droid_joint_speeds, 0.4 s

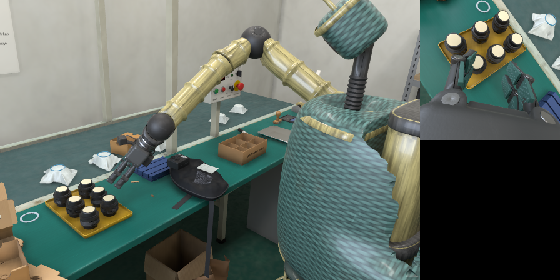R joints 121 -5 65 105 73 40 78, 612 383 892, 42 45 -79, 73 -68 0, 62. Torso joints 507. Base. Camera -347 876 1462, 67 -63 -38, -67 -74 4

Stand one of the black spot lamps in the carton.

[-0.08, -0.18, 0.03, -0.24, 0.12, -0.06, -0.21, 0.45, 0.000, 0.000, 0.000, 0.000]
